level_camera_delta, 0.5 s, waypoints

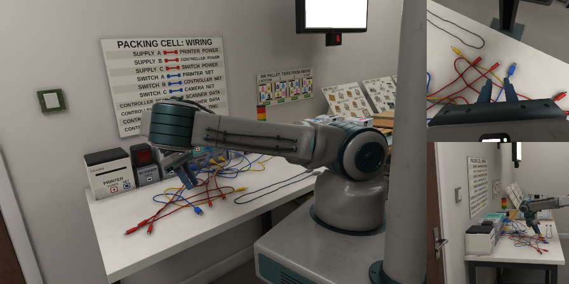R -108 338 785, 42 89 -20, -43 1 -90, 26. Base. Camera 415, -3 25 97, 99 10 0

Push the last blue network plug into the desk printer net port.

R514527451499558500500 B500500500
